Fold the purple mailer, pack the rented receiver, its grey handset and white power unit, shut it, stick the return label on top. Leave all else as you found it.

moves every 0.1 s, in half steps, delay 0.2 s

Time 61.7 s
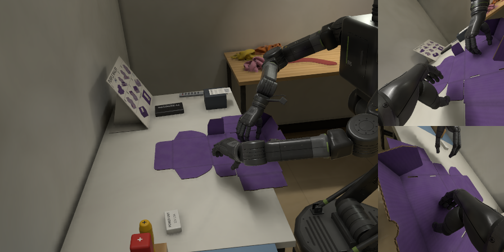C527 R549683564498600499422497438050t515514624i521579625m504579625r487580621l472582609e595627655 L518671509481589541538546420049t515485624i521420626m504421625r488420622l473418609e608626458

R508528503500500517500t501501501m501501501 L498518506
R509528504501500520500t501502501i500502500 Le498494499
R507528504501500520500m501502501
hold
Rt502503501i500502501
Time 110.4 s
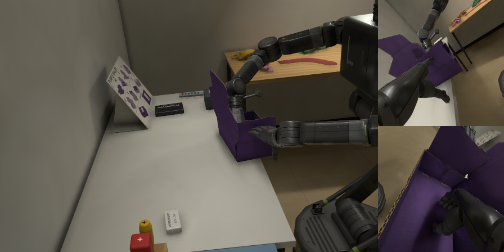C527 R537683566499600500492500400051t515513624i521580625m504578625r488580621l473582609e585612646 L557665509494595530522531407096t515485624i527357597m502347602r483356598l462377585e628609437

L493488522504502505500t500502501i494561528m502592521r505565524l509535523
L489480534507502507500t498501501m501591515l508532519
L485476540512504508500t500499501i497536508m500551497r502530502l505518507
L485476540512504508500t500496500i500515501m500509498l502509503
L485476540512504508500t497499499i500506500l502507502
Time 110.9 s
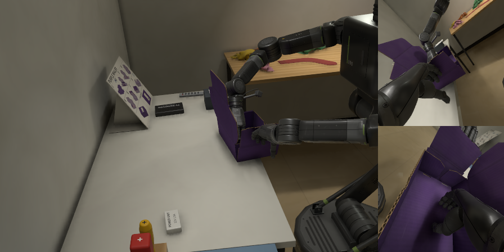C527 R537683566499600500492500400051t515513624i521580625m504578625r488580621l473582609e585612646 L556662514490593534519535408045t514486625i521416625m504436621r487419622l471411607e627610437

L486474542510502509500t499505498i500502500m500489503
L486476542510502509500t501505497m500487503
L485486543512502511500m500489503
L484508545515504513500m500493502
L485530548514502514500m500495501e487540523
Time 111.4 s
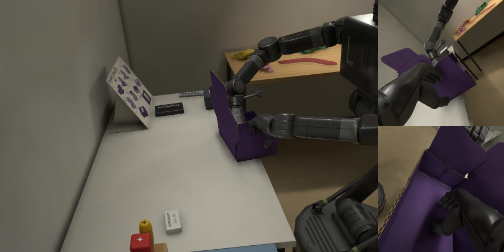C527 R537683566499600500492500400051t515513624i521580625m504578625r488580621l473582609e585612646 L553656523485589542514544411048t514486625i521421625m504426624r487420621l473418609e624612439

L484540545510502514500e486538524
L484540542504500512500
L480540540498500511500m500501500
L481536535489498509500
L484528528477496509500i500498501
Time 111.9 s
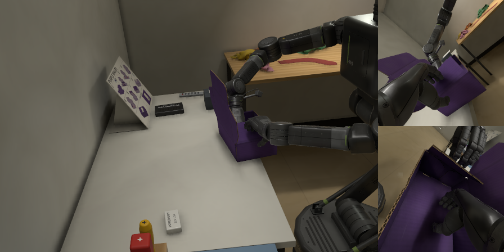C527 R537683566499600500492500400051t515513624i521580625m504578625r488580621l473582609e585612646 L549662534476583550507553416050t515486624i521422625m504419625r487420621l473418609e621620445

L489518519467492506500
L493512514461490505500
L495512511461488505500i500501500e450410510
L493514510461488505500e444400522
Rt500506500 L492516509459488504500e443404534
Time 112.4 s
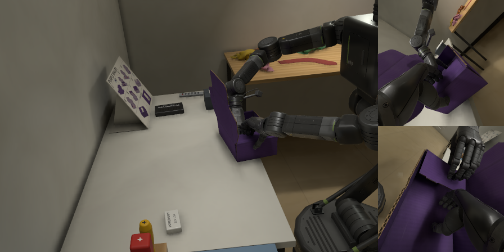C527 R537683566499600500492500400051t515513624i521580625m504578625r488580621l473582609e585612646 L546668538469590529509533406052t515486624i521419626m504421625r487420621l473418609e614615448

L490520508459488504500t500496500i500501499m500501499r500503500l500503500e447424544
Rt500504500m500501500 L488524507459486504500t500491500i500504500m500502500r500504500l500504500e455460545
Ri500498500 L488522507459484504500
L488516507463486504500i500504500m500502500r500503500l500503500
Lt500492499i500504499m500503499
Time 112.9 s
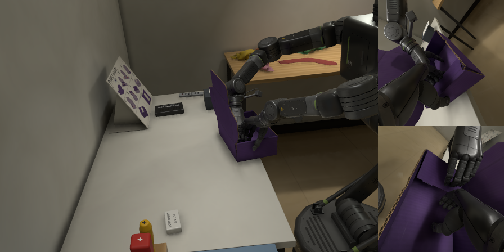C527 R537683566500600500492500400051t516513624i521580625m504578625r488580621l473582609e585612646 L545672539464593495518502402050t515485624i521418625m504422625r487423621l473421609e601596455

L493504503492496502500t500493499r500502500l500502500
Rt500505500 Lt500494499i500501500m500501500
Lt499496500m500499501
Rt500506500i500498500
L498508499499500502500t499485498i500507500m500502500
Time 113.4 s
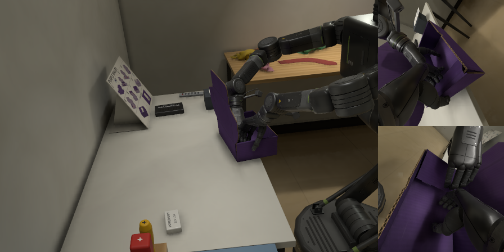C527 R537683566499600500492500400051t516513624i521580625m504578625r488580621l473582609e585612646 L544673539463591481524490403047t516485624i521420625m504424625r487426621l472424609e598596460

L498514496497500505500t499483497m500503499
L497518493496498509500t500481497i500508499m500505499r500502500l500502500
L497520493496498509500t502482497i500509499m500505499r500503500l500503500
L497522493496498509500t502482497i500509499r500503500l500503500
L496520495496500509500t503482496i500509498m500504499r500503500l500503500
L498520496496500509500t503482496i499509499m500505500r500504500l500504500
